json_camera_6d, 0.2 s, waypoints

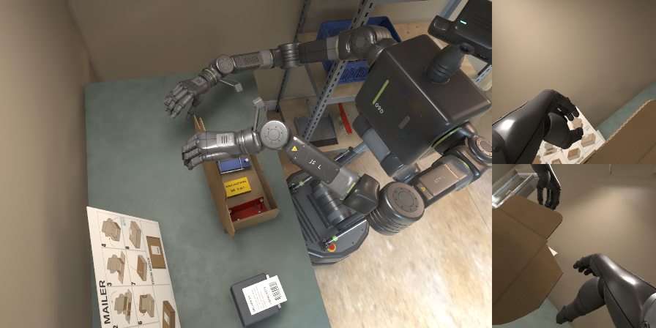R -209 -160 1127, -54 82 20, -29 4 -96, 90, tips 15 -6 125, 21 99 126, 4 99 125, -13 99 122, -27 100 105. L -128 -20 886, -57 41 71, 82 20 54, 20, tips 15 -29 124, 21 -64 125, 4 -64 126, -12 -64 122, -27 -67 109. Base. Camera 1960, 9 -46 -88
{"right": {"position": [-0.209, -0.160, 1.127], "rotation": [0.791, 0.571, -0.220, -0.293, 0.037, -0.956], "gripper": 0.090, "thumb": [0.015, -0.006, 0.125], "index": [0.021, 0.099, 0.126], "middle": [0.004, 0.099, 0.125], "ring": [-0.013, 0.099, 0.122], "little": [-0.027, 0.100, 0.105]}, "left": {"position": [-0.128, -0.020, 0.886], "rotation": [-0.079, -0.889, 0.452, 0.817, 0.202, 0.540], "gripper": 0.020, "thumb": [0.015, -0.029, 0.124], "index": [0.021, -0.064, 0.125], "middle": [0.004, -0.064, 0.126], "ring": [-0.012, -0.064, 0.122], "little": [-0.027, -0.067, 0.109]}, "base": [0.000, 0.000, 0.000]}

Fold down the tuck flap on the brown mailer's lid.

{"right": {"position": [-0.209, -0.159, 1.127], "rotation": [0.791, 0.571, -0.219, -0.292, 0.038, -0.956], "gripper": 0.090, "thumb": [0.015, -0.006, 0.125], "index": [0.021, 0.099, 0.126], "middle": [0.004, 0.099, 0.125], "ring": [-0.013, 0.100, 0.122], "little": [-0.027, 0.100, 0.105]}, "left": {"position": [-0.128, -0.014, 0.898], "rotation": [-0.079, -0.888, 0.452, 0.818, 0.202, 0.539], "gripper": 0.020, "thumb": [0.015, -0.029, 0.124], "index": [0.021, -0.064, 0.125], "middle": [0.004, -0.064, 0.126], "ring": [-0.012, -0.064, 0.122], "little": [-0.027, -0.067, 0.109]}, "base": [0.000, 0.000, 0.000]}
